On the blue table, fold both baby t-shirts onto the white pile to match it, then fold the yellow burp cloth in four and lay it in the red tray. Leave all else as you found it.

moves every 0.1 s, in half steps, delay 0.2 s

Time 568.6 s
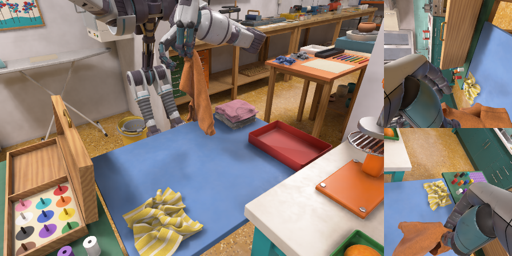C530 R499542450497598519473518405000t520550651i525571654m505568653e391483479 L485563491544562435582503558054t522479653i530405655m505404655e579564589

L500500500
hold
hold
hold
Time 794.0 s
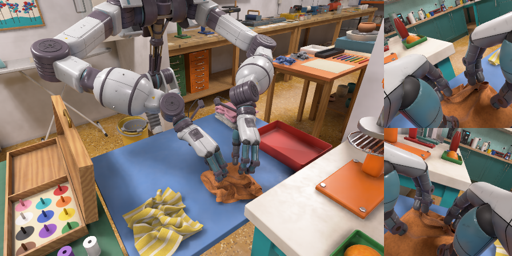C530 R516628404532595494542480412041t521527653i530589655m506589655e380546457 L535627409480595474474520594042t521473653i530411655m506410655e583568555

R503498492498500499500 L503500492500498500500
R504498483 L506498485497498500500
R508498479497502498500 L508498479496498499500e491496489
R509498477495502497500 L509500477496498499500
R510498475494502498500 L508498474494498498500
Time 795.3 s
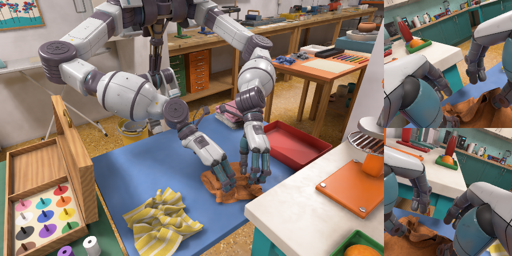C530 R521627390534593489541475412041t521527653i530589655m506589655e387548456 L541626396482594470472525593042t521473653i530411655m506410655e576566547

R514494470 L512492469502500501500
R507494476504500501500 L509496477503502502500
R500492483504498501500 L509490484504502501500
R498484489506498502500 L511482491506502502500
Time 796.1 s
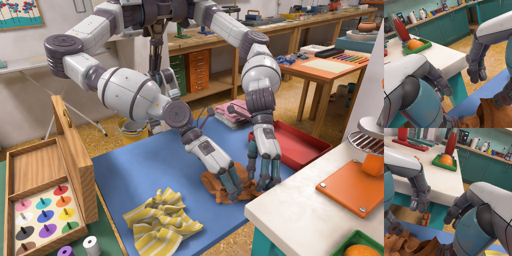C530 R524624381533594494542480412041t521527653i530589655m506589655e394542453 L545623387480594475474520594041t521473653i530410655m506412654e569559538

Re502486497
L500502500e501494498
Lm500499500
hold
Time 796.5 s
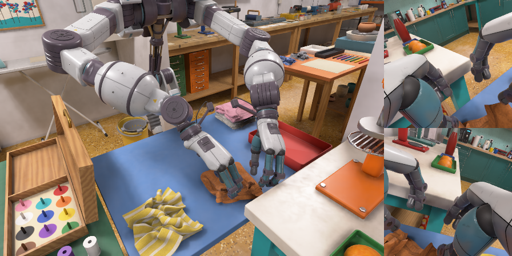C530 R523620380531595497543483412041t521527653i530589655m506589655e394538453 L546619387478595477474517595042t521473653i530410655m506411654e570557537

hold
R496498502500494500500 L500500503501506498500
R492494501499488502500 L500496507500512497500
R488492504499484504500 L500494510501516496500
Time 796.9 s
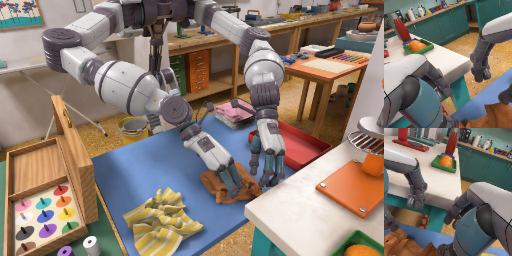C530 R523621380531595497543483412041t521527653i530589655m506589655e394538452 L546619387478595477474517595042t521473653i530410655m506411654e570556537

R485494507499482504500 L500492514501520496500
R484492508499478504500 L501490516501522496500m500501500
R481494509498474506500 L503490517501524496500
R481492509498472506500 L503492517502526494500
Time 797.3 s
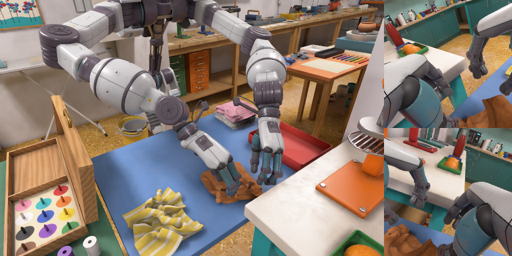C530 R521619381529596499553483417041t521527653i530589655m506589655e393534452 L546618389479596480485517597042t521473653i530410655m506410654e572555538

R481492509498472506500e493472500 L503492520502528494500
R481490509498470506500e493482500 L502492521502530494500
R480490511498468506500e486502502 L503490520500532493500
R479492512498468506500e482520505 L502494521500532493500
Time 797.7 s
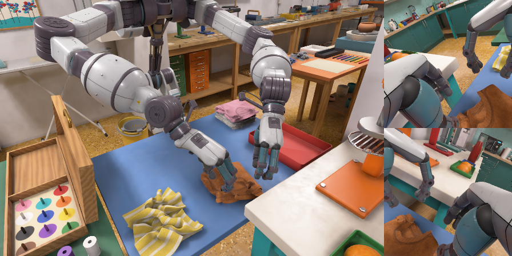C530 R517618383525597502569484429041t521527653i530589655m506589655e391528452 L547616393480597484505517598042t521473653i530410655m506411654e574555540

R478494511498466506500e484526506 L504494522502532494500
R478494511497464508500 L505496523502532494500
R479496512497464508500 L505498523502534494500
R479498512498466503500 L507500522499534494500
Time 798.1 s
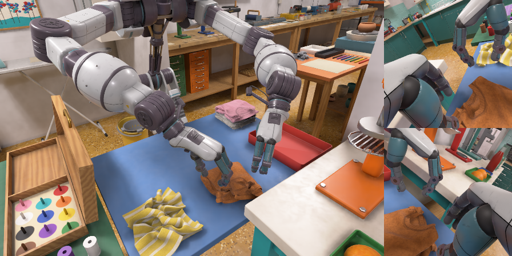C530 R512616385519598505584486448041t521527653i530589655m506589655e387530453 L547614398483598488528516595042t521473653i530410655m506411654e574556541

R478498511497466500500 L508498520498532496500
R476500510496466499500 L507500522498532496500
R479500509496468499500 L507500522498532499500
R479500509496470499500 L508500520498530499500
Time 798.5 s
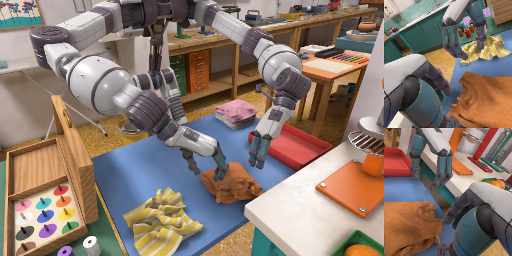C530 R507616388514599506595488472041t521527653i530589655m506589655e385536454 L549614403485598491551515585042t521473653i530410655m506411654e573557540

R480500511496470499500e502510501 L509502519498528499500e491492489
R481502509496472499500e504506501 L509500519498526499500e491488489
R484500508497474500500 L509500519498526499500
R485500507497476500500 L508498516498524499500
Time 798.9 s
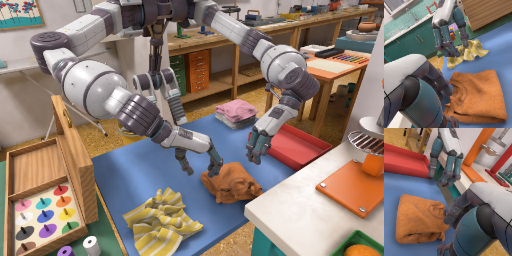C530 R503616390513599506599487492041t521527653i530589655m506589655e384540455 L550614407485598492567516572042t521473653i530410655m506411654e571557539

R487502508497478500500 L507502515498520499500
R488502506498482499500 L506500512498516499500
R492498504498486499500 L506500509498514499500
R496498502
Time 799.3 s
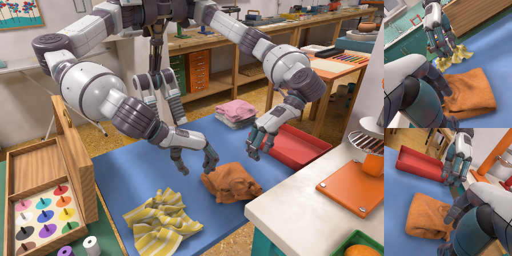C530 R499616392513599505598487513041t521527653i530589655m506589655e385541455 L552614411484598493580517557042t521473653i530410655m506411654e569556536

L499500502
hold
hold
R508502503500496497500 L494502498498502499500
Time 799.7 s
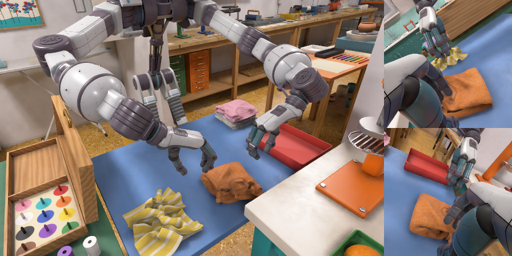C530 R498616392513599505597486519041t521527653i530589655m506589655e385542455 L553614412484598493584517552042t521473653i530410655m506411654e568555535

R515504506499492494500 L488506496496504499500i500501500
R521508508500490493500 L483508496493504503500
R526510508499488492500 L481510496490504503500t500499500
R527514510498486489500 L481514496489506502500m500501500
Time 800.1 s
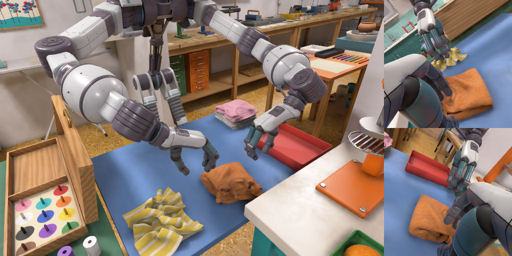C530 R500616393515599505596484523041t521527653i530589655m506589655e387543455 L551615412484598491585518550042t521473653i530411655m506411654e568556535

R527516510498484486500e527522500 L481518496489506502500i500501500
R523522509498484486500 L481520496489506502500
R520522507498484486500 L481522496489508502500
R515526506499488492500 L485526497492506501500
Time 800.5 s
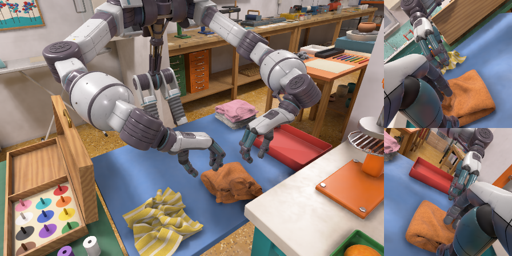C530 R507619396523597506591476534041t521527653i530589655m506589655e392548455 L547618411482597484586523545040t521472653i530412655m506412654e567560537

R512528504500494497500 L488528496
R510530502 L492528497497500500500
R509532504 L492530497
R506532502 L494532498
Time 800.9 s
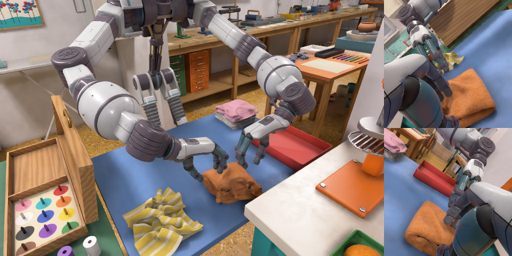C530 R510625397528596507587472540041t521527653i530589655m506589655e397553455 L544623410481596480588526541040t521472653i530412655m506412654e565564537

R504530501 L494528498
R502528501e507508500 L497526498
R500522500e504504501 L500520497
R500510500 L500512500
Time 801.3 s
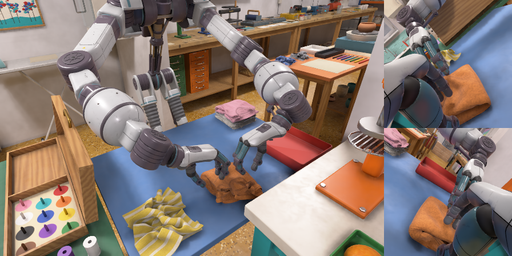C530 R511632397528596507587472540041t521527653i530589655m506589655e400557456 L543630409480596479587527541040t521472653i530412655m506412654e561566535

hold
hold
R500502500
hold
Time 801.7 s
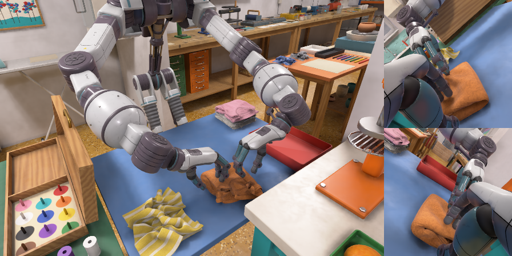C530 R511634397528596507587472540041t521527653i530589655m506589655e401557456 L543632409481596479587526541040t521472653i530412655m506412654e560567535

R500504500 L500504500
R500506500 L500506500
R500508500 L500508500
R500508500 L500508500
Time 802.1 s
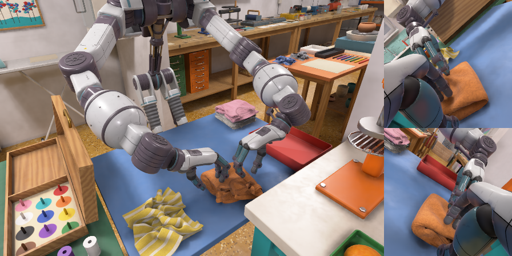C530 R511634397528596507587472540041t521527653i530589655m506589655e401558456 L543632409481596479587526541040t521472653i530412655m506412654e560567535

R500510500 L500508500
R501510498 L500508500
R501508498 L500508500
R500506500 L500508500
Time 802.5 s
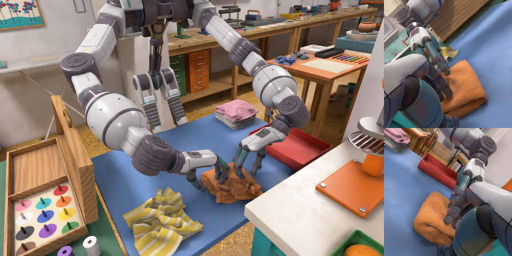C530 R511636397528596507587472540041t521527653i530589655m506589655e402559457 L543634409481596479587526541040t521472653i530412655m506412654e559567534

hold
R500504500 L500506500
Lt501500500
hold
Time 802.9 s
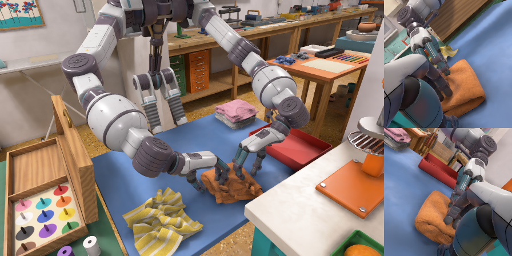C530 R511637397528596507587472540041t521527653i530589655m506589655e402560457 L543635409481596479588526541039t521472653i530412655m506412654e558567534

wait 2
Rt501500500
R503504500
R503506500
R503506500501500498500
hold
R502508501
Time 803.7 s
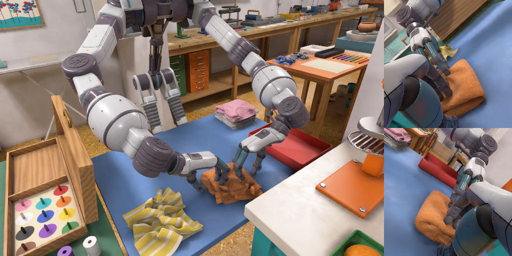C530 R511638397527596507587472540041t521527653i530589655m506589655e403560457 L543635409481596479588526541039t521472653i530412655m506412654e558567534

L498508499t502501500
hold
L500506500t502501501
hold
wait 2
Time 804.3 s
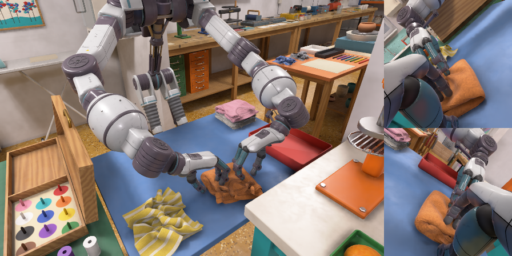C530 R511638397528596507587472540041t521527653i530589655m506589655e403560457 L543635409481596479588526541039t521472653i530412655m506412654e558567534

hold
L498508499500500503500t501499500i500501500
R504508501502500497500t501506499i500496499m500498499 L498508499499500504500t501495499i500503500m500501500
R504508501502500494500t501515497i500490498m500495498 L497506498498500506500t501487497i500508498m500504499
R504506501502500494500t502526493i500483496m500491497 L497506498498500506500t502477494i500514496m500507498
R502502501502500494500t502524493i500484496m500491498 L497504498498500506500t502478494i500514496m500508498
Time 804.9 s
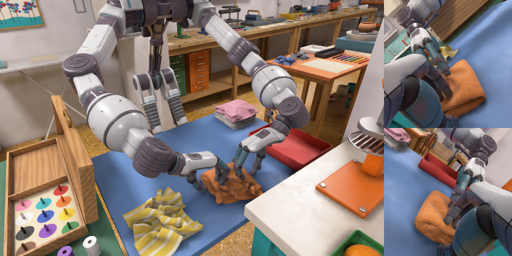C530 R511638397528596507587471540040t521528653i530588654m506589654e403560457 L543635409480596479587527541038t521471653i530413655m506412654e557567533

R503500502t503524492i499483495m500490498 L497500498497500505500t503474491i499517495m500510497
R503504502502500497500i499488496m500492498 L496502499497502505500t502481493i499513496m500509498
R506506502502500494500t501511496i500489497m500493499 L496504499498502506500t502486495
R506510502t501512496i500487497m500494500 L497506498498500506500t502486494i500513496m500505499
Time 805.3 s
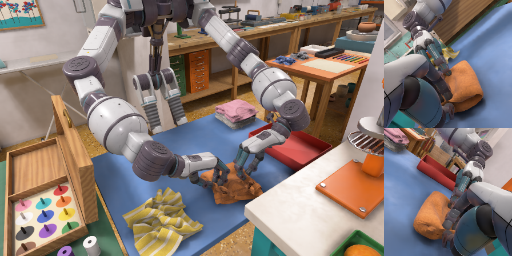C530 R512639398532594509586468540002t523553647i530572651m506579651e403562458 L542635408476595477586531540003t523448648i530427651m506421652e556568533

R506510502502500497500t501509497i500489497m500496500 L497506498498500503500t501489496i500512497m500504500
R506506502502500497500t501510497i500488497m500496500 L496502499498500503500
R506506502501500496500t501507498i500491497 L496502499498500506500t501490497
R506506502501500496500i500490497 L497504498498500506500t502486495i500514496m500504499
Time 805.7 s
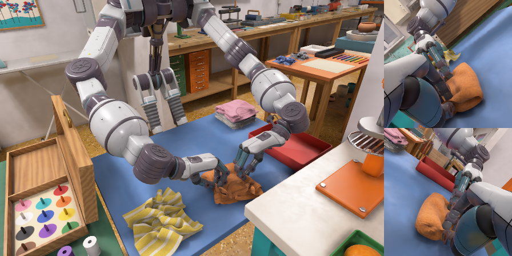C530 R513640398534593510585465539000t523554648i530572652m506573652e404564458 L541636408473593476585535539000t523447648i529426652m506426651e554567531

R506504502502500497500t500506499 L493504495497500505500
R504504501502500497500t501515495i499485495m501495499 L495504497498500503500t503480491i500518493m501506498
R506506502502500497500t502517493i499484494m501494498 L497504498499502504500t503478491i500519493m501507498
R505504503501500496500t502521491i499481493m501493498 L497502498498502506500t503477490i500520492
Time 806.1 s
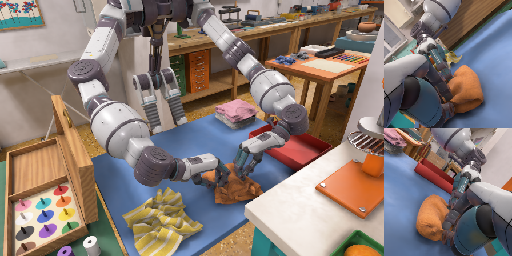C530 R515640399538592511584461539000t523553649i530571653m506571652e405565459 L540636408469592474584539538000t523448649i529427653m506428652e551567530

R503504502502500494500t503522490i499480492m500493497 L492502497497500505500t503476490m500506498
R503506502t503523489m500493497 L496504499498500503500t503476489i500522491m500507497
R508506503502500497500t503524489i499479491m500492497 Lt503475489
L500500500i499523491
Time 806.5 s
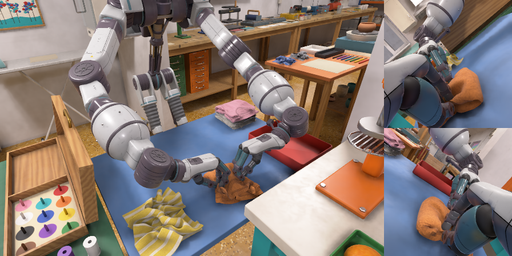C530 R516640399541590512582458538000t523554650i530571654m506569652e406567459 L538636407465590473583543537000t523447650i530427654m506430652e546564526

R500504500501500498500
R500504500t503524489i500478491m500492497 Lt503475488m500507497
Lt503474488i498523491
R503504500t504525489i500477491
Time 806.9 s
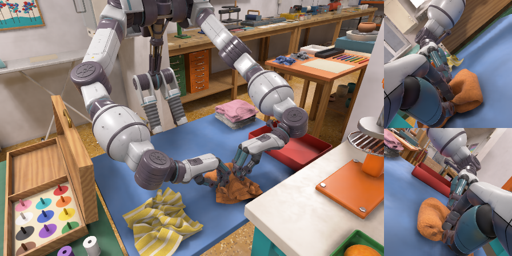C530 R517640400542590513582456538000t522554650i529571654m506568653e407568460 L538636407465589472582544536000t523446650i531428654m506431652e546564526

Rm501492496 Li498523490m501507497e480480483
R502500501t504526488i500477490m501491496 L501498498t503473487i498524490m501508497e496494495
R499492502500498500500i500476490 L500490497e537528531
R499486504 L499486504500498500500e565554553
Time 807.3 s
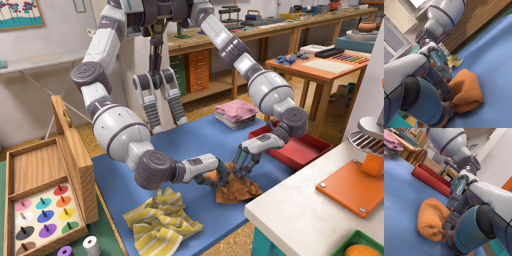C530 R517640400543589513581456538000t522554650i528571654m505568653e407568460 L539636407465589472582544536000t523447651i531428655m506432652e545563525

R503474507499498502500 L500474510t503472487
R500468507500498500500t505527487m501490496 L499466512499496502500
R496468509500496500500 L495466514
R495468514t505528487 L494468515m500509496
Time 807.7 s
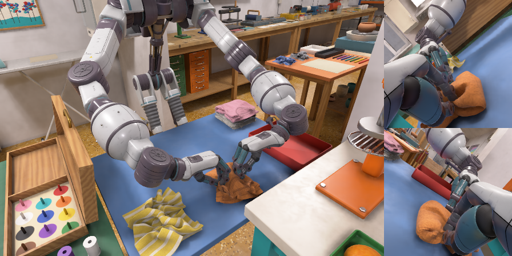C530 R517637400542590514581456539000t521553651i524571654m505568653e404566459 L538633408465590472582543537000t523446651i536431654m506433653e555570534

R498462513500498500500i504475489 L498462516499498502500
R497462518501496498500e476480495 L501460520499496502500
R499462522i500474489m501492496 L498462523t503472486
R499462522500496500500t501526487i490481491m501492496 L497464525499496502500i493522490
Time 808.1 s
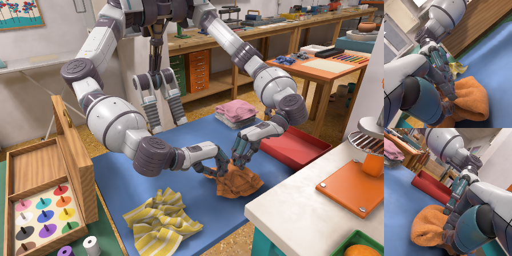C530 R516629403542590514580456540000t523554651i529571655m505565653e400563459 L537625411466590471581543539000t523446651i536431654m505433653e564574542

R500466524i491481491 L497464525
R499468526502496501500i498476489 L500468527502498501500
R499470526503496500500 L499468529502498501500
R500472527501496498500m502488494 L501472530499496502500e537502538
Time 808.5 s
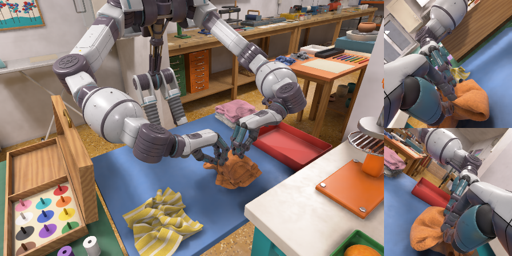C530 R516621408542590515579456542000t520557650i529568655m504567654e394560458 L537617416467589470580544541000t522446651i535431654m505433653e573577551

R500476527500496500500 L499476529499496502500
R502476526500496500500 L499478529
R503480524t505526487e487486498 L500480527500498500500
R501484520502498501500 L501484523
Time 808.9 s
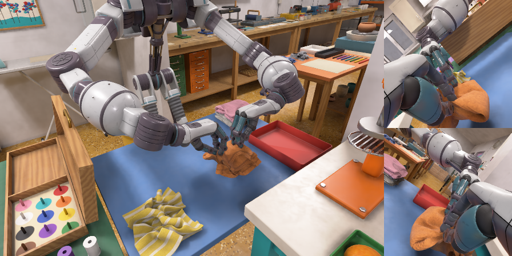C530 R516615413541590516578456544000t521557650i531568655m505567655e390557458 L537611422467589469579544543000t522446651i534431654m505433653e580577558

R501486520500496500500 L501486520500498503500
R500492514 L500492514
L500496507
R500500500503500500500
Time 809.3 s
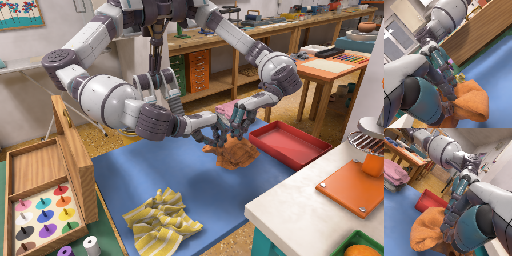C530 R516611418540590517577456546000t521557650i531568655m505567655e387555458 L537607428468589469578544544000t522446651i534431654m505433653e585577564

hold
hold
hold
hold
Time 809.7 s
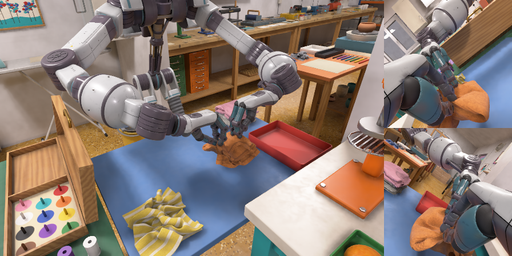C530 R516611419541590518577456546000t521557650i531568655m505567655e387555458 L537607428467589469578544545000t522446651i534431654m505433653e585578565

hold
hold
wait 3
R501494508 L500496510
R502490518 L501490520
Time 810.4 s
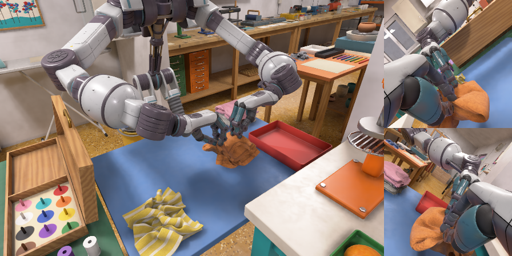C530 R516611419541590518577456546000t521557650i531568655m505567655e387555458 L537607428467589469578544545000t522446651i534431654m505433653e585578565

R500486524498498499500 L503486527500498500500
R499484529 L502486531
R501484533500498500500 L500486534500498500500
R503484534 L503484537500496500500
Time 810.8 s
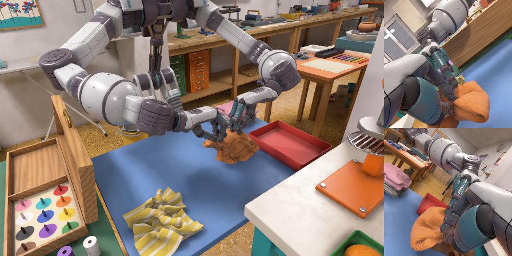C530 R516609423541590518576456547000t521557650i531568655m505567655e385555458 L537605433468589468577544545000t522446651i534431654m505433653e587578568

R505482538500496500500 L504482540e530492541
R506482541500496500500e486486500 L506482543500498500500
R506482543500496500500 L505482545500498500500
R507482546500496500500 L505482548500498500500
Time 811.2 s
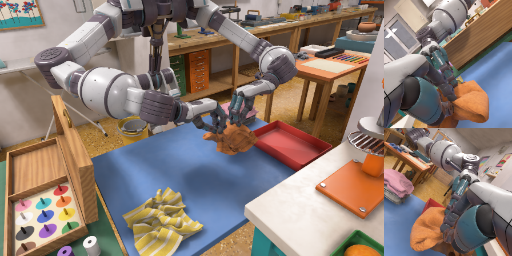C530 R517605430540590518576456548000t521557650i531568655m505567655e381553459 L538601441469589468577544547000t522446651i534431654m505433653e593578576

R508484547501496498500 L507484552500496500500
R510486549501496498500 L509486553
R510490551 L511490554500498500500
R514490554502496501500e496492499 L514490554500498500500
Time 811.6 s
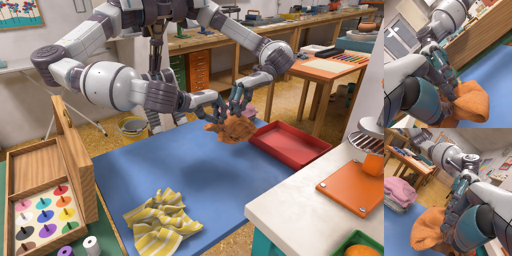C530 R519602440540589519574456550000t521557650i531568655m505567655e378551459 L539598451470589466575544549000t522446651i534431654m505433653e599576587

R515494555e498492499 L514494556502498501500
R517492556e498494499 L515494559502498501500
R517496559500498500500e500498500 L517494559
R519494560e503500500 L519494560
